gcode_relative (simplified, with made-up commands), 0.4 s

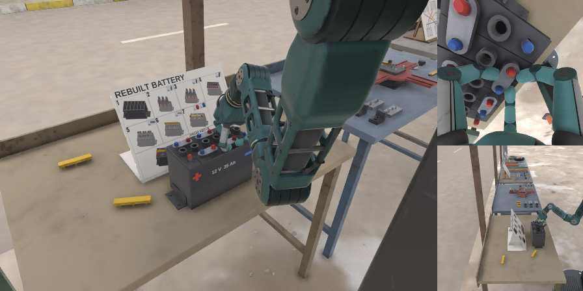R 465 -127 154, 0 0 -100, -100 -9 0, 27, tips 0 -27 136, 17 10 135, -17 10 135. Base. Camera -135 284 664, 70 -43 -57, -52 -85 1

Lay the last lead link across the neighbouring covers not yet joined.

G91 G1 X0.1 Y0.1 Z-0.4 A0.0 B0.0 C0.0 S32.6
M100 (thumb) 0.0 -9.7 2.9
M100 (index) 7.1 4.5 2.9
M100 (middle) -6.0 4.5 1.8
